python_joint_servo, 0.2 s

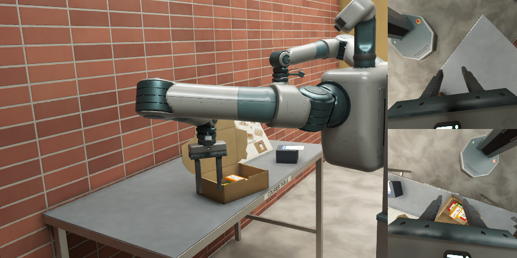R joints 116 35 -102 118 110 -83 53, 499 -135 314, 0 0 -100, -45 89 0, 65. L joints 110 62 -124 132 86 -72 41, 442 321 144, 0 0 -100, 45 89 0, 60. Torso joints 733. Base. Camera -590 1128 624, 79 -58 -20, -60 -80 -6
right.servo_j([2.017, 0.612, -1.783, 2.064, 1.912, -1.452, 0.925])
right.gripper.move(0.065)
left.servo_j([1.920, 1.078, -2.163, 2.297, 1.507, -1.252, 0.717])
left.gripper.move(0.060)
torso.move(0.733)
base.move(0.000, 0.000, 0.000)

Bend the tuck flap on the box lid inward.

right.servo_j([1.997, 0.629, -1.775, 2.041, 1.897, -1.450, 0.822])
right.gripper.move(0.030)
left.servo_j([1.935, 1.034, -2.140, 2.275, 1.551, -1.260, 0.667])
left.gripper.move(0.020)
